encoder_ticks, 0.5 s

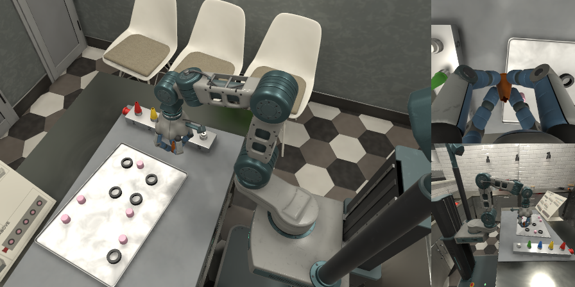R joints 21 -14 -8 122 -1 66 -44, 492 -88 140, 1 0 -100, 79 62 1, 20, tips 0 -18 157, 20 0 157, 0 20 157, -18 0 157. Torso joints 583. Base. Camera 228 496 993, 13 -59 -79, -96 -28 5
2282,1887,1960,3431,2042,2798,1545,20,0,-18,157,20,0,157,0,20,157,-18,0,157,583,0,0,2048

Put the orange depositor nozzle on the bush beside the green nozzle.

2465,1915,1950,3475,2050,2767,1328,5,0,-11,154,8,0,152,0,9,152,-6,0,152,583,0,0,2048
